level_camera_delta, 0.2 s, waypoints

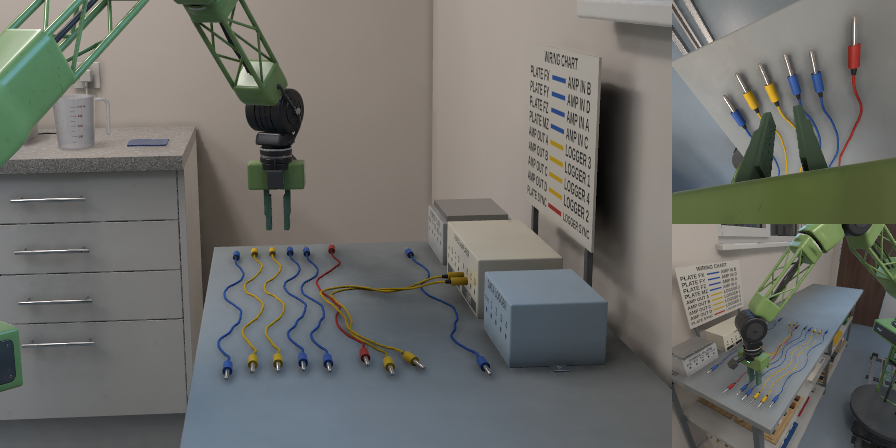R -122 482 2086, 0 100 0, 100 0 -2, 24. Base. Camera 538, 0 22 98, 100 1 0

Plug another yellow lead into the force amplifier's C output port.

R487516514501490501500 B500500500
